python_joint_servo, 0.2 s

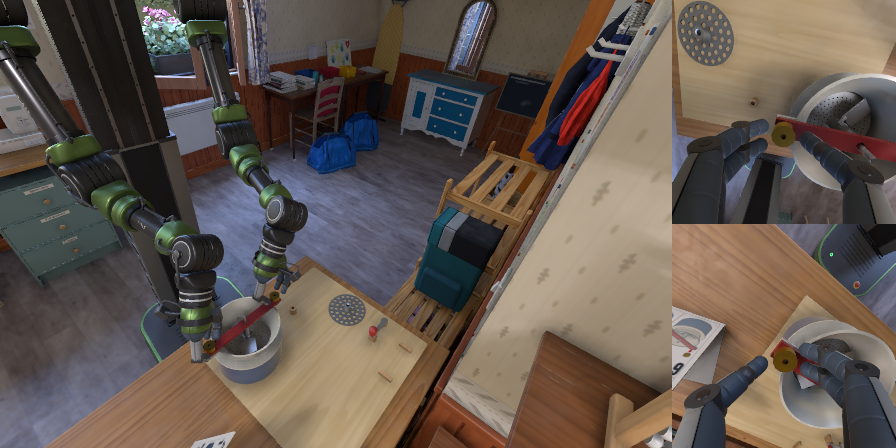R joints -13 23 68 -33 -71 -119, 637 -150 980, -3 2 -100, -73 68 4, 34, tips 0 -26 146, 12 25 147, -12 25 146. L joints -13 25 65 35 -75 110, 616 43 981, -1 4 -100, 21 -98 -4, 34, tips 0 26 145, 12 -25 146, -12 -25 147. Torso joints 831. Base. Camera 1083 -253 1654, -53 58 -62, 70 71 7
right.servo_j([-0.219, 0.397, 1.186, -0.568, -1.232, -2.073])
right.gripper.move(0.034)
right.move_thumb(0.000, -0.026, 0.146)
right.move_index(0.012, 0.025, 0.147)
right.move_middle(-0.012, 0.025, 0.146)
left.servo_j([-0.224, 0.436, 1.129, 0.609, -1.308, 1.924])
left.gripper.move(0.034)
left.move_thumb(0.000, 0.026, 0.145)
left.move_index(0.012, -0.025, 0.146)
left.move_middle(-0.012, -0.025, 0.147)
torso.move(0.831)
base.move(0.000, 0.000, 0.000)

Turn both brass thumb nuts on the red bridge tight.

right.servo_j([-0.177, 0.334, 1.277, -0.322, -1.019, -2.614])
left.servo_j([-0.271, 0.349, 1.260, 0.334, -1.027, 2.582])
left.move_index(0.012, -0.024, 0.146)
